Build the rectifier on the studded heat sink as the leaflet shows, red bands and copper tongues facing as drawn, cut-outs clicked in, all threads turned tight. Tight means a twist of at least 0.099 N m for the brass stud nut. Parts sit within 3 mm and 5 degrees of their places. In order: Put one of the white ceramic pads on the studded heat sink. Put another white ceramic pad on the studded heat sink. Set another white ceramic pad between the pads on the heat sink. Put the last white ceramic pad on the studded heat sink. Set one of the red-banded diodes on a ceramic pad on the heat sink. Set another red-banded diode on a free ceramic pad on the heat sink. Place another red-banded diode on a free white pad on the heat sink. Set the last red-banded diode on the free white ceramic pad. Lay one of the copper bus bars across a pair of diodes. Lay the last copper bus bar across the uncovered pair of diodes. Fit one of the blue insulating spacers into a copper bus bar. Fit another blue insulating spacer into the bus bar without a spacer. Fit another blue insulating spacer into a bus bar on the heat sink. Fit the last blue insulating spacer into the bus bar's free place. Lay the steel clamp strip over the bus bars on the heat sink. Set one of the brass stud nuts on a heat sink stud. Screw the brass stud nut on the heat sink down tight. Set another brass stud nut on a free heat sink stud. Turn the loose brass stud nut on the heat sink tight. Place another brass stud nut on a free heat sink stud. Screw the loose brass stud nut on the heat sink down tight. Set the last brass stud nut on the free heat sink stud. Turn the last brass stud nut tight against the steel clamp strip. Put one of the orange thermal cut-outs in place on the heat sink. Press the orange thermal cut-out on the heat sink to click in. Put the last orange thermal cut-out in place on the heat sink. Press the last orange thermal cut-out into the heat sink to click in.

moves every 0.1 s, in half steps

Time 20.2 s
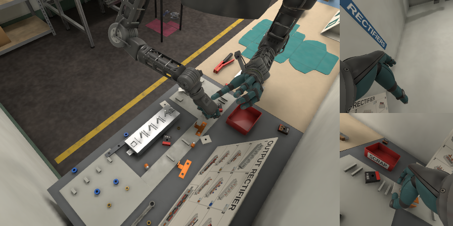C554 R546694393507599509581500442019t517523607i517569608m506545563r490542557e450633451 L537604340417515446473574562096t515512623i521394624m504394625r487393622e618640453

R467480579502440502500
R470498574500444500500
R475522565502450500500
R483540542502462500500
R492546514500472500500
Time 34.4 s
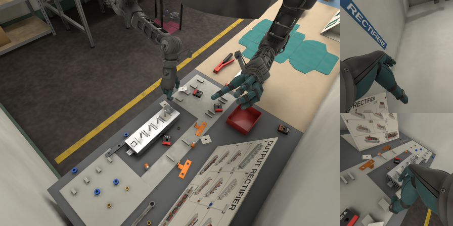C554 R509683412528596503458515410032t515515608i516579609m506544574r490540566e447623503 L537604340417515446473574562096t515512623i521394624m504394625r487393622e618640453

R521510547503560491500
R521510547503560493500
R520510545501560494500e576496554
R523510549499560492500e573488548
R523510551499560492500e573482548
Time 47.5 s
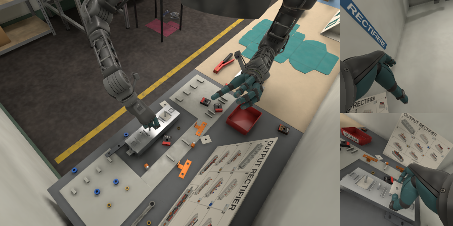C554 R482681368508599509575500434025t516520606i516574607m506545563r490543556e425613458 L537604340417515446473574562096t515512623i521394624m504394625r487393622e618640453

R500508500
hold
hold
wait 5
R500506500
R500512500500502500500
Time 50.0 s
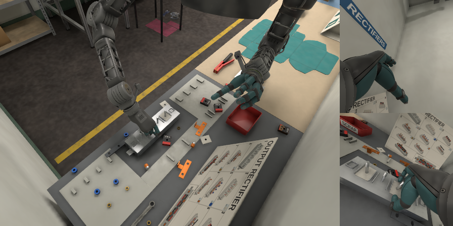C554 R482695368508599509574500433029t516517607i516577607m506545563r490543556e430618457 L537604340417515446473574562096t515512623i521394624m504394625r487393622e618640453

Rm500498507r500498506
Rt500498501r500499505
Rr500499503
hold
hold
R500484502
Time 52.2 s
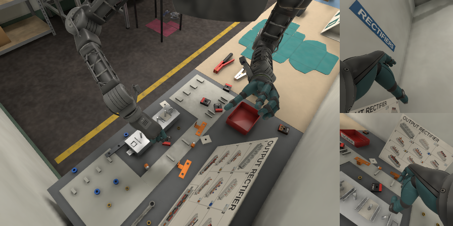C554 R489676348507599510584500446032t516515608i516579608m506543574r490541566e418612429 L548604330427515433463574556096t515512623i521394624m504394625r487393622e609640454

B517488542
B510493524
hold
hold
hold
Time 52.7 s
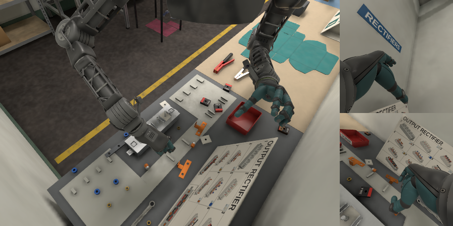C554 R493677340506599511588500453032t516515608i516579608m506543574r490541566e415612414 L554604327433515427459574553096t515512623i521394624m504394625r487393622e604640455

hold
hold
hold
R500500502
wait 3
R500502502
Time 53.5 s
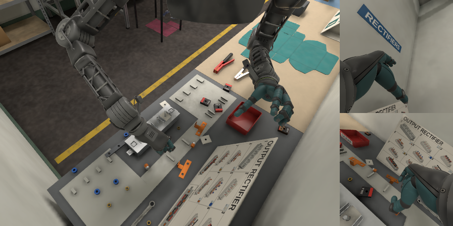C554 R493677340506599511588500453032t516515608i516579608m506543574r490541566e415612414 L554604327433515427459574553096t515512623i521394624m504394625r487393622e605640455

R503504508505502503500
R509508517507504507500
R515510526510504508500
R516514534512506510500
R517516540515510514500
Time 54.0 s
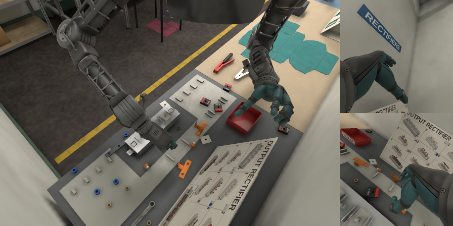C554 R495679345500598517586509450032t516514608i516579608m506543574r490541566e416613414 L554604327433515427459574553096t515512623i521394624m504394625r487393622e605640455

R518520544515514518500
R520518545514518522500
R521516547512522524500e511510494
R520512545510526525500e511508492
R517508542504530524500e511508494
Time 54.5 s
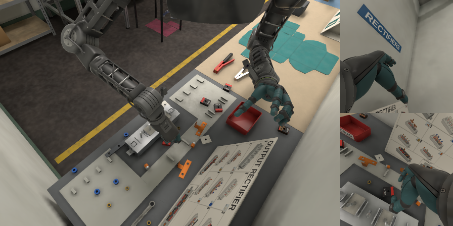C554 R500683358485594531572531438032t516514608i516579608m506543574r490541566e419616413 L554604327433515427459574553096t515512623i521394624m504394625r487393622e605640455

R519504537500534522500e511512496
R520498533494538521500e513514496
R521492527489542518500e515512495
R522486521484544513500e515510495
R521480517479544508500e513510496
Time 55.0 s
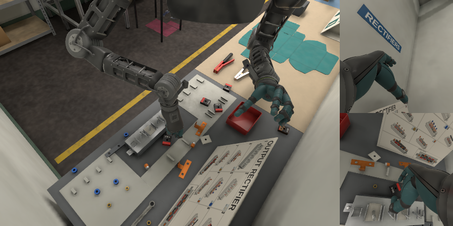C554 R505682366480593530539536415032t516514608i516579608m506543574r490541566e423619412 L554604327433515427459574553096t515512623i521394624m504394625r487393622e605640455

R522476512476546504500e513512496
R520472509476544500500e513512496
R521468504473542495500e514510498
R519466505474540492500e512510498
R517466505476536490500e510508498
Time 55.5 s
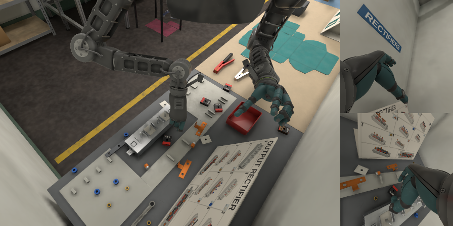C554 R510674368491599514501514401032t516514608i516579608m506543574r490541566e426622412 L554604327433515427459574553096t515512623i521394624m504394625r487393622e605640455

R514468502478530488500e508506499
R512472500482524489500e506506499
R509478503486518490500e506504497
R506484501489514494500e504502497
R502490500493508497500
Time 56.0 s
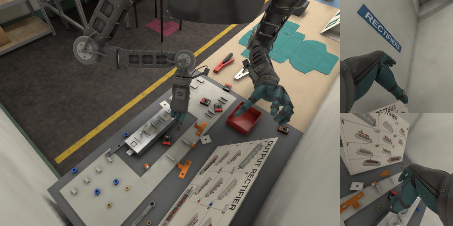C554 R514667367502600498480499402032t516514608i516579608m506543574r490541566e428623411 L554604327433515427459574553096t515512623i521394624m504394625r487393622e604640455

hold
hold
hold
R506508501500492498500
R514514500500482498500
R520520497502468498500
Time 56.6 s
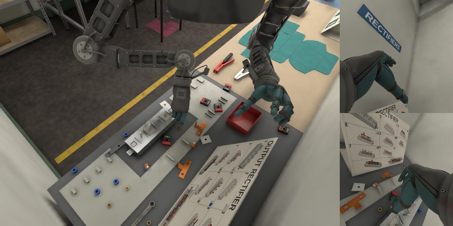C554 R515668367503600497485498401032t516514608i516579608m506543574r490541566e427623411 L554604327433515427459574553096t515512623i521394624m504394625r487393622e605640455

R524524496502458498500
R528528495501446496500
R530530495503440495500e473468483
R528530495505436495500e475464474
R528528495505434495500e483464471
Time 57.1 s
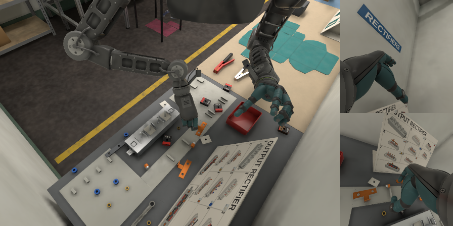C554 R523676367506600502534500406032t516514608i516579608m506543574r490541566e422616407 L554604327433515427459574553096t515512623i521394624m504394625r487393622e604640456

R528526495505434495500e489466463
R528526495505436495500e500466453
R528526495505436495500e508464442
R530524495506434497500
R532524494506434499500
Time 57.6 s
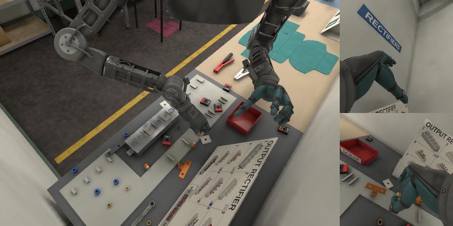C554 R530683366505599511582502443032t516514608i516579608m506543574r490541566e423607393 L554604327433515427459574553096t515512623i521394624m504394625r487393622e604640456

R532526494506436499500
R530526495506436499500
R529526493504438501500
R531528492504440501500
R532530496506444501500
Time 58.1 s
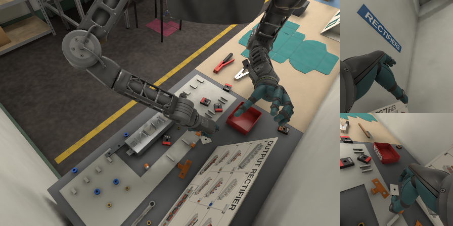C554 R538691364497599516600504498032t516514608i516579608m506543574r490541566e440596372 L554604327433515427459574553096t515512623i521394624m504394625r487393622e604640456

R531526501504452501500
R525520502502462502500
R516516501502474502500
R510514500502484500500
R504514499500492500500
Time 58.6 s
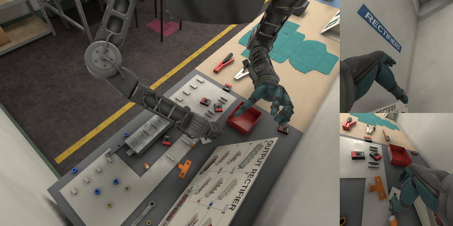C554 R543696364491598517596504529032t516514608i516579608m506543574r490541566e452603370 L554604327433515427459574553096t515512623i521394624m504394625r487393622e604640456

R502512500
R500508500
hold
hold
hold
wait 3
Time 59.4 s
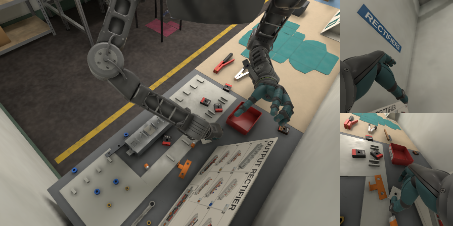C554 R543698364491598517595504530032t516514608i516579608m506543574r490541566e453604370 L554604327433515427459574553096t515512623i521394624m504394625r487393622e604640455

R496506501
R492512501500498500500
R490520502
R494524501500498500500
R496522501
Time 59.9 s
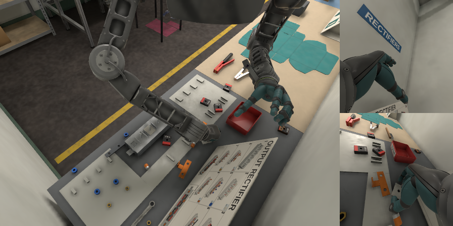C554 R542702365490598517595504531032t516514608i516579608m506543574r490541566e453606372 L554604327433515427459574553096t515512623i521394624m504394625r487393622e604640455

R500516500
hold
hold
hold
Rt501505498i501495499
hold
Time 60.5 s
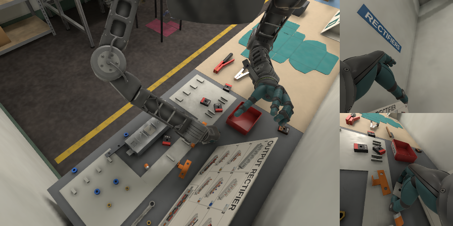C554 R542704365490598517595504531028t516516607i516577608m506543574r490541566e454607372 L554604327433515427459574553096t515512623i521394624m504394625r487393622e604640455

hold
Rt500505500i500495500
Ri501495500
Rt499500500i500498500
Rt500501500m500500499
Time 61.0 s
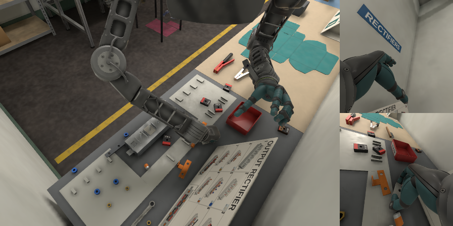C554 R542703365490598517595504531024t516519607i517573608m506543574r490541566e454607372 L554604327433515427459574553096t515512623i521394624m504394625r487393622e604640455

Rt500504499i501496498m500500497r500500497
hold
Rt501505498i501495498m500500497r500500497
Rm500500497r500500497
Rm500500497r500500497
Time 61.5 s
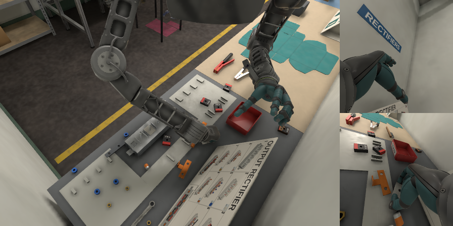C554 R542704365490598517595504531024t517520607i517573608m506543570r490541562e454607372 L554604327433515427459574553096t515512623i521394624m504394625r487393622e604640455

Rm500500497
R500496500t499505499m500500497r500500497
R500486502500502500500
R507480505500510498500m500500497r500501497
R520484509498520498500e493484493
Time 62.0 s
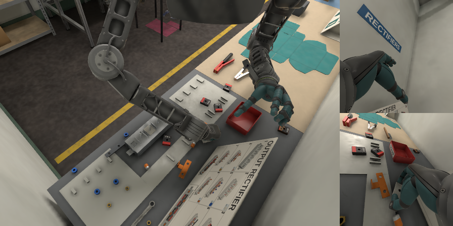C554 R543701365492598517596504526024t517520607i517573608m506544566r490541558e452606372 L554604327433515427459574553096t515512623i521394624m504394625r487393622e604640455

R531490517498530498500e498484490
R543494523495540497500m500501498r500501499e501490494
R547498526495544495500e497512509
R548498528495544495500e496534525
R540504521497538496500
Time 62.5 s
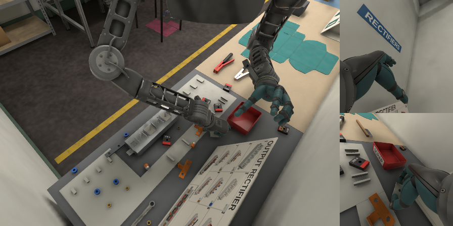C554 R555700372500599514599501490024t516520607i517573608m506544563r490542556e452607373 L554604327433515427459574553096t515512623i521394624m504394625r487393622e605640455

R526514512495530497500
R513520506496520499500
R505518503
R502512500
R502508498
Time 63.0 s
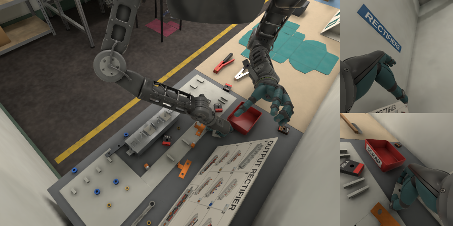C554 R558704373503599512598500478024t516520607i517573608m506544563r490542556e452615380 L554604327433515427459574553096t515512623i521394624m504394625r487393622e605640455

R500506500
R498504500500502500500
Rt500502499i500497499
R500500500500500500500t500500501i500499500
R500500500t499498500i500502500
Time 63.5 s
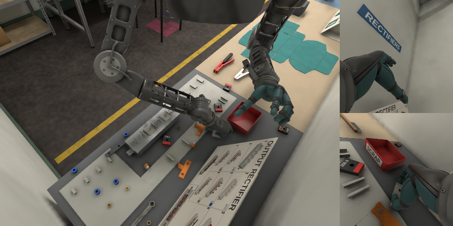C554 R558704373503599512597500478025t516519607i517573608m506544563r490542556e452616380 L554604327433515427459574553096t515512623i521394624m504394625r487393622e605640456

Rt499496500i500505500
Rt499495501i499506501m500500501r500500501
Rm500499505r500499505
Rm500500506
Rm500500506r500499505
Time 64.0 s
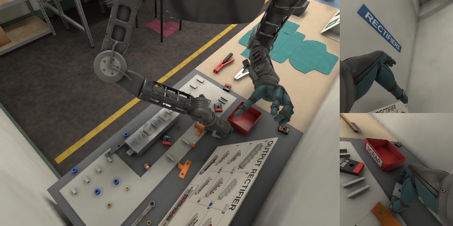C554 R558704373503599512598500478032t515515608i516579609m506544568r490541561e452616380 L554604327433515427459574553096t515512623i521394624m504394625r487393622e605640456

Rm500500505r500499504
hold
hold
R500486498
R501472496
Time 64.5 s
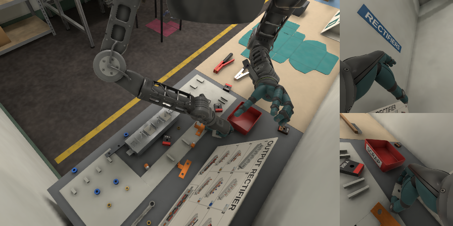C554 R558702372503599512597500478032t515514608i516579609m506544572r490540564e452616380 L554604327433515427459574553096t515512623i521394624m504394625r487393622e605640455

R502468489r500500501
R504474487m500500501
R504482487m500500502r500500502
R505490491
R501502496
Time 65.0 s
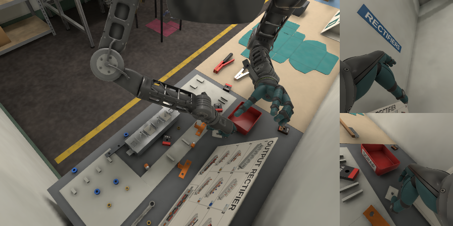C554 R558697369503599512597500478032t515514608i516579609m506544574r490540566e451613378 L554604327433515427459574553096t515512623i521394624m504394625r487393622e605640455

R500508498
R500506500
hold
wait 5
R498504500
R494510503500498500500
